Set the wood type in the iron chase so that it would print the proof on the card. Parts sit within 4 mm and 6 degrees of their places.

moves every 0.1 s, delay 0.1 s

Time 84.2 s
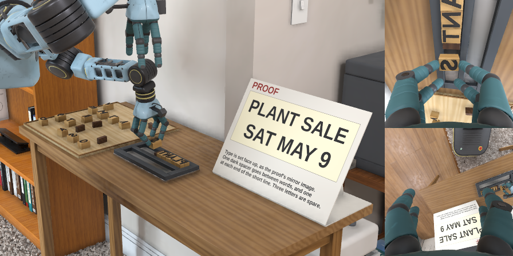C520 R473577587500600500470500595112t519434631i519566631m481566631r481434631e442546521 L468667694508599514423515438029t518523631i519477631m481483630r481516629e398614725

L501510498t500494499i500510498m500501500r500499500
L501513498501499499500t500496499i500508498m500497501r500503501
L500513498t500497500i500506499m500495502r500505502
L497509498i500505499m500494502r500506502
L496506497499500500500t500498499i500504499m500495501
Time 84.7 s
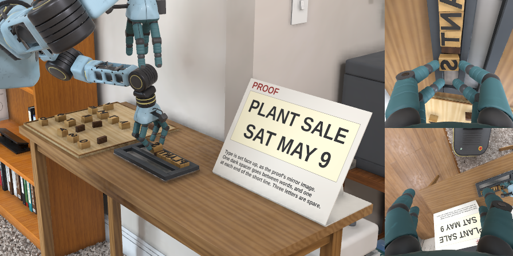C520 R473577587500600500470500595112t519434631i519566631m481566631r481434631e442546521 L469671694508598516424516437030t518523631i519477631m481484630r481516630e398614724

L498505499495500506500t500498499r500504500
L501507502491500511500i500503499m500497500r500503500
L504506502491500511500i500505499m500499500r500501500
L504504501t500495499i500510498m500504499r500496499
L503501499t500493499i500513497m500508498r500492498
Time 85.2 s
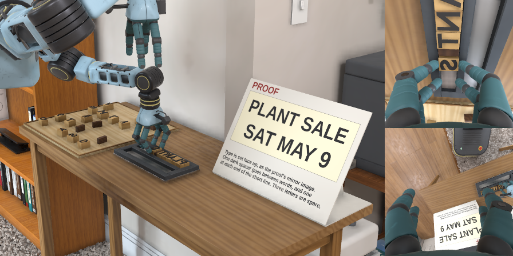C520 R473577587500600500470500595112t519434631i519566631m481566631r481434631e442546521 L469674693498600507423503437030t518523631i519477631m481480630r481519630e400614721

Lm500508498r500492498
L500500500499500500500i500511497m500504499r500496499
Lt500495499i500508498m500499500r500501500
Lt500496499i500506498m500496501r500504501
Lt500497499i500505498m500495501r500505501
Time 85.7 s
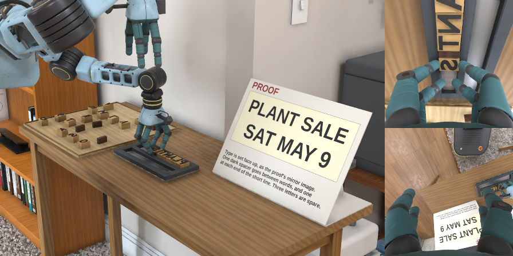C520 R473577587500600500470500595112t519434631i519566631m481566631r481434631e442546521 L469674693497600506423502437030t518523631i519477631m481485629r481514629e401614721

Lt500498499i500504499m500497501r500503501
Lt500499500i500501500m500501500r500499500
L499500500499500499500t500501500i500499500
L499500500498500498500t500503500i500497500m500500499r500501499
L499500501497500498500t500505500i500495500m500496500r500504500
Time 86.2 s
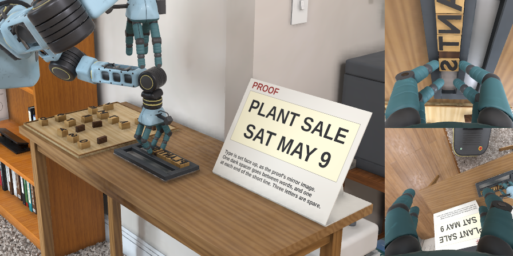C520 R473577587500600500470500595112t519434631i519566631m481566631r481434631e442546521 L470674693498600505423502437032t518524631i519476631m481484630r481516629e401614721

L499499501498500498500t500508500i500493500m500489501r500511501
L498496501t500504500i500496500m500489502r500511502
L498490501m500491501r500509501
L497482504
L493477513500501500500m500497500r500503500
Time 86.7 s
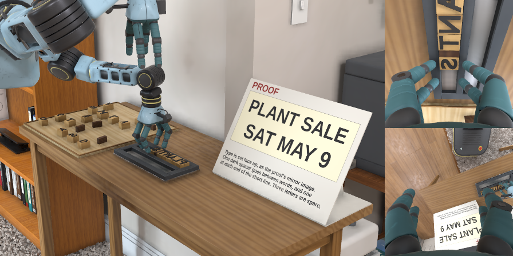C520 R473577587500600500470500595112t519434631i519566631m481566631r481434631e442546521 L469673693500600503423502437044t518530631i519470631m481473631r481527631e399614722

L487476526500502501500
L479482544500503501500t501499500
L471489559500503501500e468485539
L466495570501504502500
L463498576501504502500
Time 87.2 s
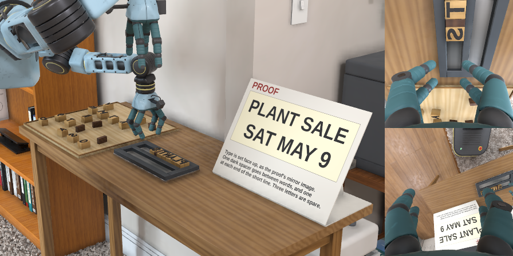C520 R473577587500600500470500595112t519434631i519566631m481566631r481434631e442546521 L462666710500600503421502439043t519530631i519470631m481471631r481529631e390610734

L463499578501505502500
L462499579501504502500
L462501578501505502500
L463503577502504502500
L465507572502504502500
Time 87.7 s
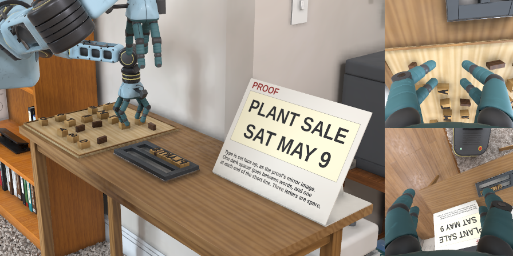C520 R473577587500600500470500595112t519434631i519566631m481566631r481434631e442546521 L448666737498600504417500444043t519530631i519470631m481471631r481529631e376602745

L469510564501503501500
L477509547501503501500
L485507531
L492504515
L496502506
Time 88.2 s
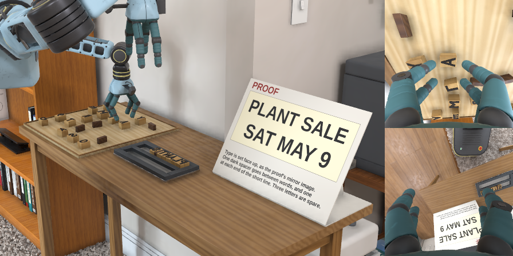C520 R473577587500600500470500595112t519434631i519566631m481566631r481434631e442546521 L438669758496600505415500447043t519530631i519470631m481471631r481529631e367594751

hold
hold
hold
L500506499
L500512499
L500515499
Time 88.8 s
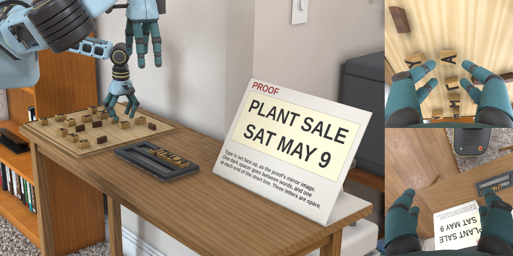C520 R473577587500600500470500595112t519434631i519566631m481566631r481434631e442546521 L438671758496600506415500447043t519530631i519470631m481471631r481529631e367594751

L500513499
hold
hold
hold
L499500500
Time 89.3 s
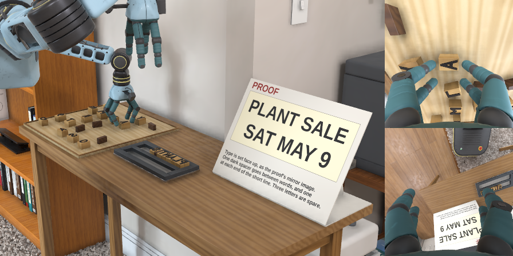C520 R473577587500600500470500595112t519434631i519566631m481566631r481434631e442546521 L438675758496600506415500447043t519530631i519470631m481471631r481529631e368596749

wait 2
Lt500495500i500505500m500504501r500496501
hold
Lt500495500i500505500m500505500r500496500
Lt500496500i500505500m500505500r500495500
Lt500496499i500506499m500506499r500494499
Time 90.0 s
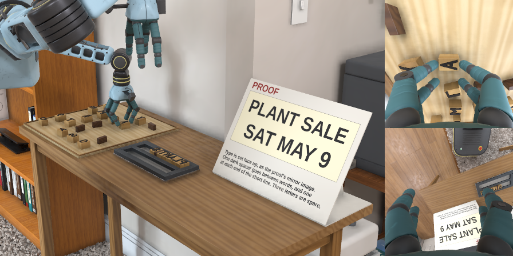C520 R473577587500600500470500595112t519434631i519566631m481566631r481434631e442546521 L438675758496600506415500447033t519524631i519475631m481475631r481525631e368596749

Lt500493498i500510497m500510497r500490497
Lt500491497i500514496m500512496r500488496
Lt500492498i500512496m500509497r500491497
Li500512497
Li500511497m500501500r500499500
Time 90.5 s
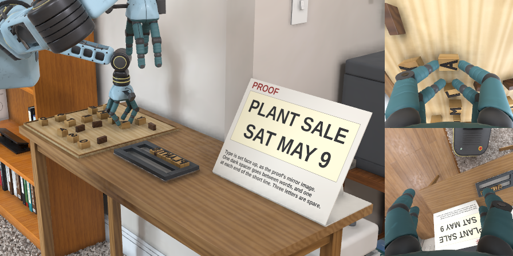C520 R473577587500600500470500595112t519434631i519566631m481566631r481434631e442546521 L438675758496600506415500447029t519522631i519477631m481488628r481512628e368596749

L499496499t500495499i500509498m500498501r500502501
L499490499i500507499m500496502r500504502
L500480496t500497500i500506499m500495502r500505502
L503470490500499499500i500505499m500495502r500505502
L509468478501498498500t500498500i500504499m500495501r500505501
L516476461502497498500
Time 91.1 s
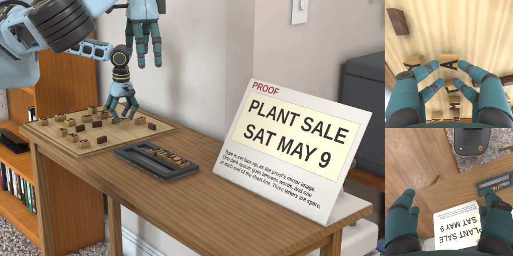C520 R473577587500600500470500595112t519434631i519566631m481566631r481434631e442546521 L439670757497600506415500447030t519523631i519476631m481484630r481516630e367594750

L523486445502497497500t500498499i500503499m500497500r500503500
L528494433502496496500e524523486
L530497427502496495500i500504499
L531499424503496495500t500495499i500508498m500504499r500496499
L531500423503496495500t500493498i500512497m500508498r500492498
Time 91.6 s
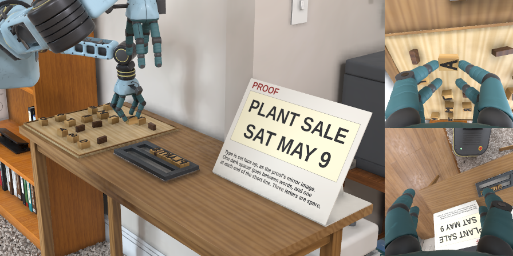C520 R473577587500600500470500595112t519434631i519566631m481566631r481434631e442546521 L449664735501600509418506443031t519523631i519476631m481480630r481520630e375601746

L532501422503496495500t500492498i500513497m500509498r500491498
L531503426503496495500r500494499
L528507432503496495500t500494499i500510498m500501500r500499500
L522508445502497496500t500496499i500507498m500497501r500503501
L515507461501498497500i500506499m500494502r500505502
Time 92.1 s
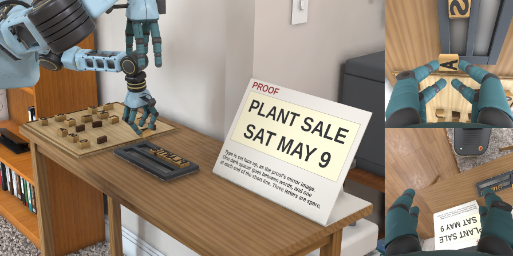C520 R473577587500600500470500595112t519434631i519566631m481566631r481434631e442546521 L461666707505599514422513439029t519522631i519477631m481488628r481513628e390612731

L508505477t500497500i500505499m500494502r500506502
L503502489500499498500t500498500i500504499m500495501r500505501
Li500504499m500496501r500504501
L499500500i500503499
Lr500502500
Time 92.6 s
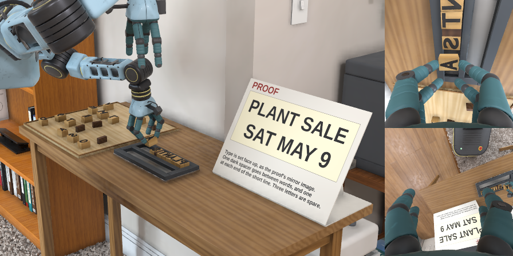C520 R473577587500600500470500595112t519434631i519566631m481566631r481434631e442546521 L464667699508599515423515438030t519523631i519476631m481481630r481519630e393614728

Lt500498499m500498500r500502500
Li500503499
Lm500499500
Lt500496499i500507498m500504499r500496499
Lt500494499i500511497m500508498r500493498
L499500501t500493499i500512497m500509498r500492498
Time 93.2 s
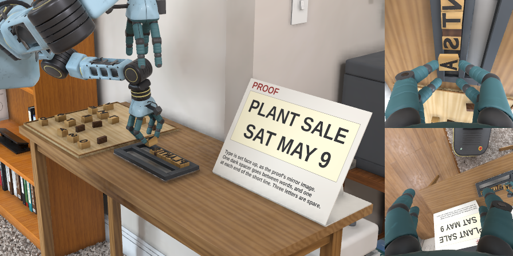C520 R473577587500600500470500595112t519434631i519566631m481566631r481434631e442546521 L464667699508599515423515438030t519523631i519476631m481480630r481520630e393614728

Li500511497m500505498
Lt500495499i500508498m500501500r500499500
Lt500496499i500506499m500497501r500503501
Lt500497499i500505499m500495501r500505501
Li500504499m500495501r500505501
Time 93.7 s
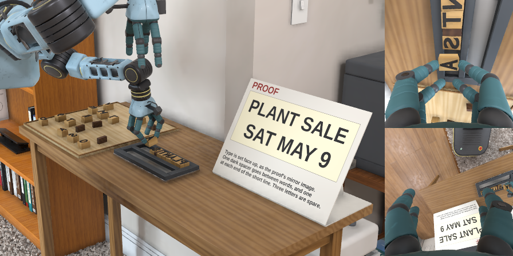C520 R473577587500600500470500595112t519434631i519566631m481566631r481434631e442546521 L464667699508599515423515438030t519523631i519476631m481485629r481516629e393614728

L499500500t500498499i500504499m500495501r500504501
L499505499500501501500i500503499r500503501
L500510499i500504499
L500513499t500496499i500507498m500502499r500498499
L500512499t500494499i500510498m500505499r500495499
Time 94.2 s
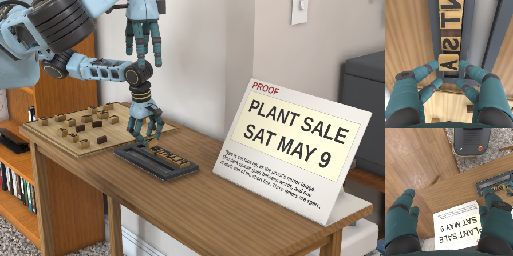C520 R473577587500600500470500595112t519434631i519566631m481566631r481434631e442546521 L465669699507599515423515438031t519523631i519476631m481480630r481520630e393614727

L497509498m500506499r500494499
L496506497498500501500
L498506499494500506500i500508498m500501500r500499500
L502507502490500511500t500496499i500506498m500498500r500502500
L504506501491500511500t500498500i500505499m500496501r500504501
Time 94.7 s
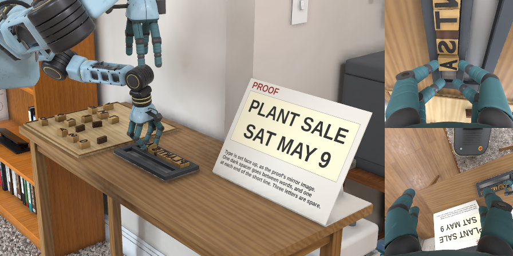C520 R473577587500600500470500595112t519434631i519566631m481566631r481434631e442546521 L464673698504599512422511438030t519522631i519476631m481486629r481515629e393615726

L504504500i500505499m500496501r500504501
L503501499497500503500t500499500i500504499m500496501r500504501
hold
Li500503499r500503500
L499499500m500498500
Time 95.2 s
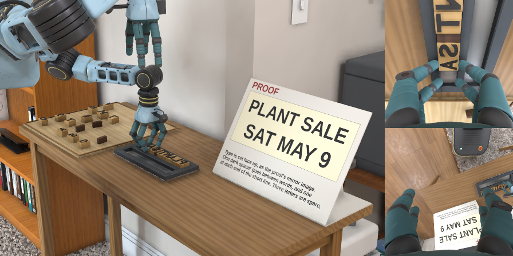C520 R473577587500600500470500595112t519434631i519566631m481566631r481434631e442546521 L465674698496600505422500438031t519523632i519476631m481480630r481520630e397614724

hold
Lm500499500
Lt500497499i500506499m500502500r500498500
Li500504499m500502500
L499500500499500499500t500499500i500501500m500501500r500499500
L499500500498500499500t500502500i500498500m500497500r500503500
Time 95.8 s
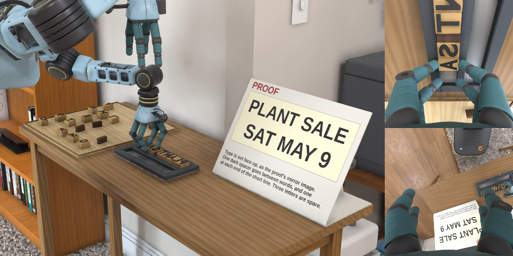C520 R473577587500600500470500595112t519434631i519566631m481566631r481434631e442546521 L465674698496600505422500438031t519523631i519476631m481481630r481520630e397615724

L499500501497500498500t500504500i500496500m500495500r500505500
Lt500507500i500494500m500493500r500507500
L499499501m500493501r500507501
L499495501499500499500i500498500m500494501
L499488501t500501500
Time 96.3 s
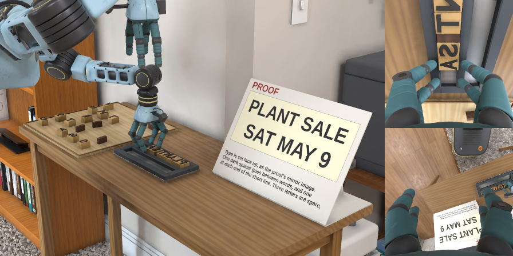C520 R473577587500600500470500595112t519434631i519566631m481566631r481434631e442546521 L465674698497600502422499438043t519529632i519470631m481474631r481527631e396615725

L498482503500503499500r500502500
L496477510500510500500
L492477519500520500500e495486522
L488482532500533501500
L485490542501545501500
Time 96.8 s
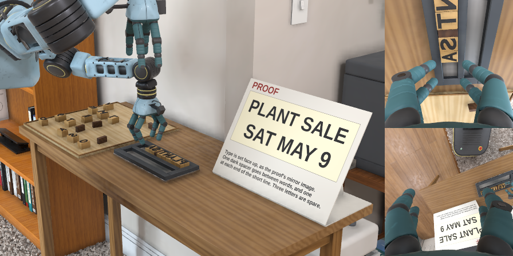C520 R473577587500600500470500595112t519434631i519566631m481566631r481434631e442546521 L465668700498600502417500444043t519530631i519470631m481471631r481529631e395613728

L483496549501552501500
L482499551501556500500
L481499551501558500500
L481499550501559500500
L481499548501559500500
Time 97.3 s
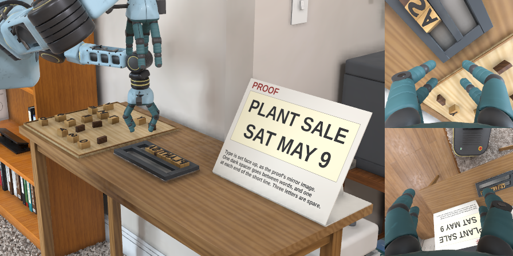C520 R473577587500600500470500595112t519434631i519566631m481566631r481434631e442546521 L459666718500600504400500507043t519530631i519470631m481471631r481529631e387604741

L481499547501559500500
L480499546501558500500
L479499545501558500500
L477499544501559500500
L476499543501559499500
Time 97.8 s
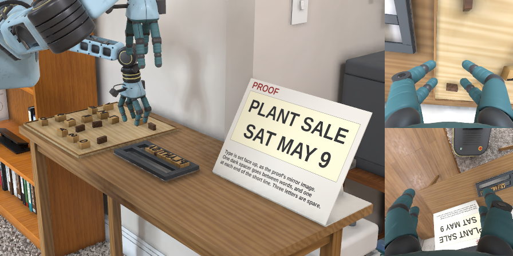C520 R473577587500600500470500595112t519434631i519566631m481566631r481434631e442546521 L451666736504600503435500576043t519530631i519470631m481471631r481529631e376593750

L475499543500559499500
L474500542500559499500
L472501542500559499500
L471503541500558499500
L472507539501553499500
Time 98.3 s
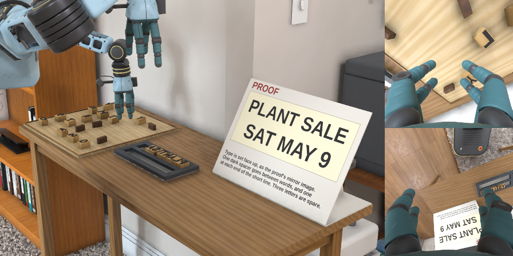C520 R473577587500600500470500595112t519434631i519566631m481566631r481434631e442546521 L442666752506600499509501600043t519530631i519470631m481471631r481529631e367584755

L475510534500547499500
L481510525501534500500
L488508516500522500500
L493504508501512500500
L497502503
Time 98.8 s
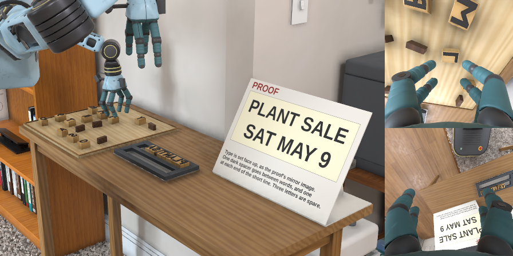C520 R473577587500600500470500595112t519434631i519566631m481566631r481434631e442546521 L433669765505600495563500578043t519530631i519470631m481471631r481529631e363580756

hold
hold
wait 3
L500499499
L500499498
hold
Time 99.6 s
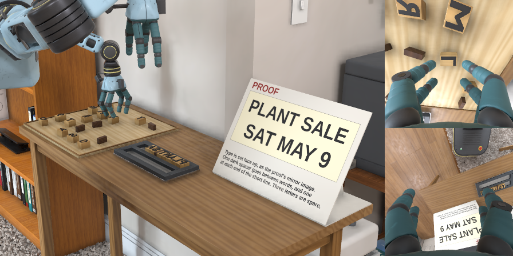C520 R473577587500600500470500595112t519434631i519566631m481566631r481434631e442546521 L433670766505600496566500576043t519530631i519470631m481471631r481529631e363580756

hold
hold
L499500499
L500506499500499500500
L500511499
L500514499
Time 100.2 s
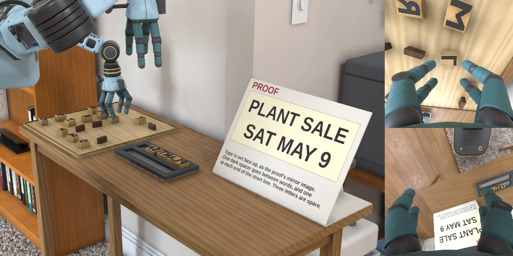C520 R473577587500600500470500595112t519434631i519566631m481566631r481434631e442546521 L433671765505600496565500576043t519530631i519470631m481471631r481529631e363581756

L500512499
L499508500
hold
L499501499
hold
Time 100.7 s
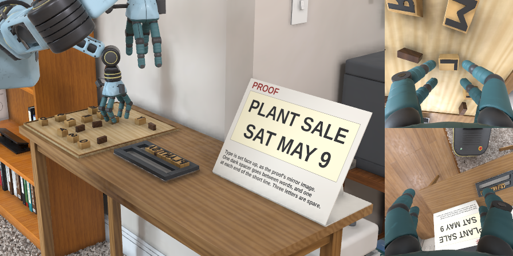C520 R473577587500600500470500595112t519434631i519566631m481566631r481434631e442546521 L433675765505600496565500576043t519530631i519470631m481471631r481529631e364583755

hold
Lt500494500i500505500m500505500r500495500
hold
Lt500494500i500505500m500506500r500495500
Lt500498500i500502500m500502500r500498500
Lt500495499i500506499m500506499r500494499
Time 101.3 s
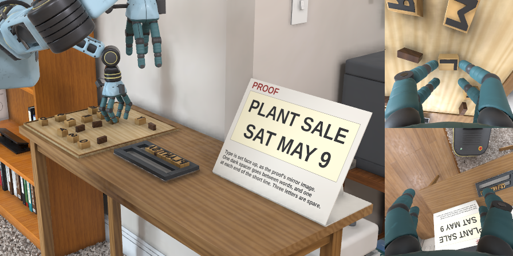C520 R473577587500600500470500595112t519434631i519566631m481566631r481434631e442546521 L433675765505600496565500576033t519524632i519475631m481476631r481525631e364583755

Lt500492497i500512497m500511497r500489497
Lt500490497i500515496m500514496r500487496
Lt500492498i500513497m500509497r500491498
Lt500494499i500511497m500503499r500497500
Lt500495499i500508498m500497501r500503501
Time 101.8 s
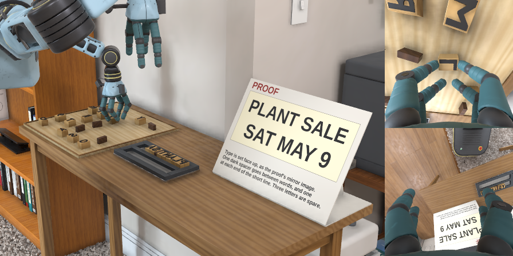C520 R473577587500600500470500595112t519434631i519566631m481566631r481434631e442546521 L433675765505600496565500576029t519522631i519476631m481488628r481513628e364583755

L499496500t500496500i500506499m500495502r500505502
L499490500t500497500i500505499m500494502r500506502
L501480498500497500500i500504499m500495501r500505501
L503470494499492500500t500498499i500504499m500496501r500504501
L508468488499482500500i500503499m500497501
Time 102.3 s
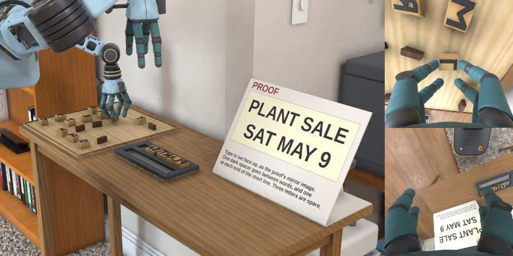C520 R473577587500600500470500595112t519434631i519566631m481566631r481434631e442546521 L433671765505600496564500577030t519522632i519476631m481482630r481519630e363581755

L514476479498470501500r500502500
L519487471498457501500m500498500r500502500
L523494465497448501500m500499500r500501500
L524497462497443501500t500497500i500506499m500501500r500499500e516513497
L523499461496440500500t500496499i500508498m500504499r500496499e516515496
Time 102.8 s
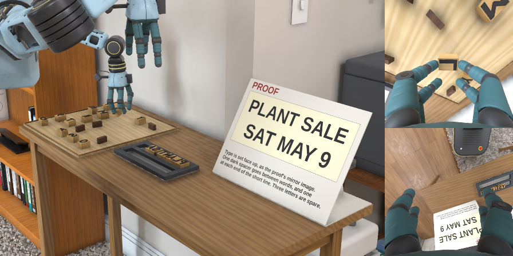C520 R473577587500600500470500595112t519434631i519566631m481566631r481434631e442546521 L440664756506600496521502598031t519522631i519475631m481480630r481521630e364580756

L522499460496439499500t500495499i500509498
L520500460496439499500i500507498
L519499459496439498500t500497499i500505499m500499500r500501500
L518499458497439498500i500504499
L516499457497439497500t500498499m500497501r500503501
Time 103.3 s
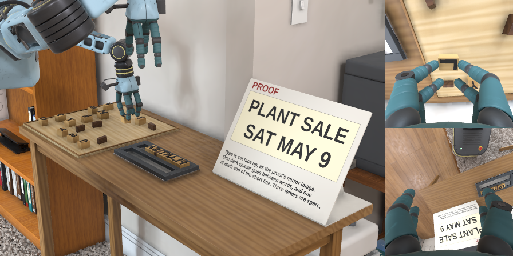C520 R473577587500600500470500595112t519434631i519566631m481566631r481434631e442546521 L449664739510600498437507578030t519522631i519476631m481482630r481519630e371588753

L515499456498439497500
L514500455498439496500i500505499m500499500r500501500
L514500453498439496500t500496499i500507498m500502499r500498499
L514500451499439496500t500495499i500508498m500504499r500496499
L514501449499438496500t500494499i500509498m500505499r500495499
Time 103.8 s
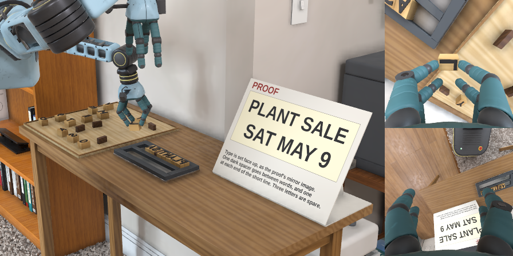C520 R473577587500600500470500595112t519434631i519566631m481566631r481434631e442546521 L455664724512599505402511516030t519522631i519476631m481482630r481519630e376596749

L513504450500441496500i500509498
L512507453501446497500i500508498m500501500r500499500
L510508462501456497500t500496499i500507498m500498500r500502500
L507507473501469498500t500497500i500505499m500497501r500503501
L503505484500482498500t500498500i500504499m500496501r500504501
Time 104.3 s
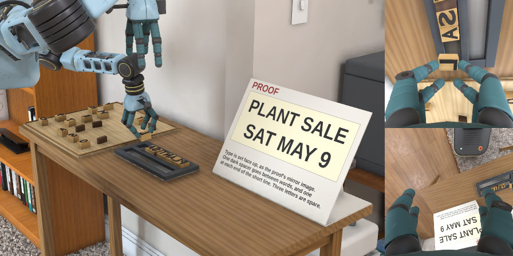C520 R473577587500600500470500595112t519434631i519566631m481566631r481434631e442546521 L460667705509599514419515444030t519522631i519476631m481484630r481517630e388611734

hold
L499501497500497499500i500503500m500497501r500503501
Lt500498499
Lm500498500r500502500
Li500503499
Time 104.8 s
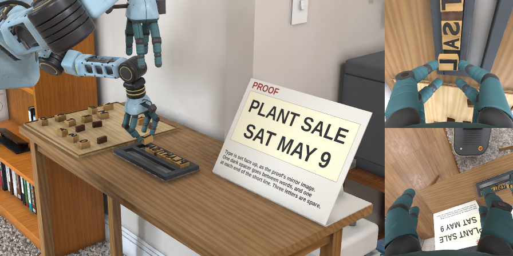C520 R473577587500600500470500595112t519434631i519566631m481566631r481434631e442546521 L460667703509599515423516438031t519522631i519475632m481480631r481521631e388613732

hold
Lt500497500i500506499m500502500r500498500
Lt500495499i500509498m500505499r500495499
L499500501t500494499i500510498m500506499r500494499
Lt500495498i500508498m500503499r500497499
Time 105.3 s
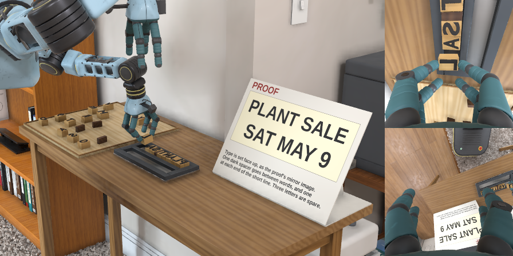C520 R473577587500600500470500595112t519434631i519566631m481566631r481434631e442546521 L460667703509599515423516438030t519522631i519476631m481483630r481518630e388613732

Lt500496499i500506498m500499500r500501500
L499500501i500505499
Lt500498500i500504499m500497501r500503501
Li500503499m500497501r500503501
Lm500497501r500503501
L499500500
L499505499500499500500t500498499i500503499m500498500r500502500
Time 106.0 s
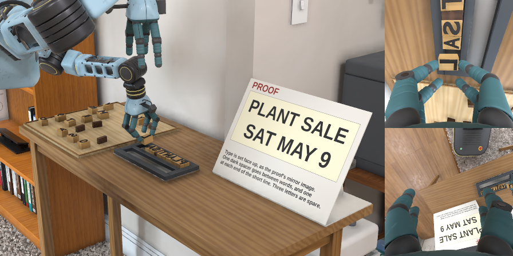C520 R473577587500600500470500595112t519434631i519566631m481566631r481434631e442546521 L460668704509599515423516438031t519523632i519476631m481480631r481521631e388612732

L500510498
L500513498
L500512498t500496499i500506499m500503499r500497499
L497509497t500494498i500510497m500507498r500493498e501500499
L496506497499500501500t500493498i500512497m500509498r500491498
